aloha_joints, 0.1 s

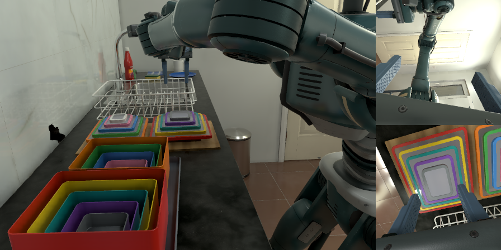R joints 111 70 -94 107 -79 103 -52, 410 -348 215, 1 -1 -100, 100 0 1, 58. L joints 113 28 -105 101 34 41 -31, 367 -112 394, -33 -94 6, -22 14 96, 110. Torso joints 395. Base. Camera 390 679 415, -1 -94 -33, -100 3 -3
[1.965, 0.487, -1.835, 1.770, 0.585, 0.714, -0.543, 1.00, 1.934, 1.221, -1.640, 1.875, -1.377, 1.789, -0.899, 0.53, 0.395, 0.000, 0.000, 0.000]

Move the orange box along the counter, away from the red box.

[2.079, 0.360, -1.951, 1.704, 0.364, 0.814, -0.577, 1.00, 1.934, 1.221, -1.639, 1.875, -1.376, 1.790, -0.899, 0.53, 0.395, 0.000, 0.000, 0.000]
